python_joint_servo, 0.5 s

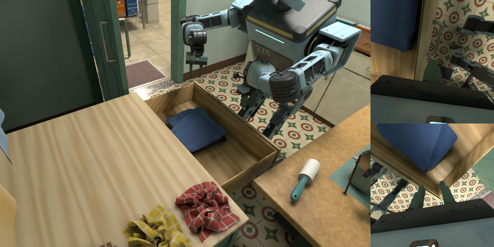R joints 88 50 -64 124 76 -102 17, 415 -219 280, 0 1 -100, 78 -62 0, 38. L joints 112 10 -116 131 62 -77 36, 273 28 185, 10 0 -99, -99 0 -10, 0. Torso joints 389. Base. Camera 1137 684 974, -44 -59 -68, -82 56 4
right.servo_j([1.540, 0.875, -1.110, 2.173, 1.321, -1.777, 0.293])
right.gripper.move(0.038)
left.servo_j([1.958, 0.180, -2.020, 2.279, 1.087, -1.350, 0.628])
left.gripper.move(0.000)
torso.move(0.389)
base.move(0.000, 0.000, 0.000)

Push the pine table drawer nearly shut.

right.servo_j([1.555, 0.900, -1.069, 2.148, 1.357, -1.803, 0.518])
left.servo_j([1.861, 0.155, -2.129, 2.176, 0.919, -1.307, 0.638])
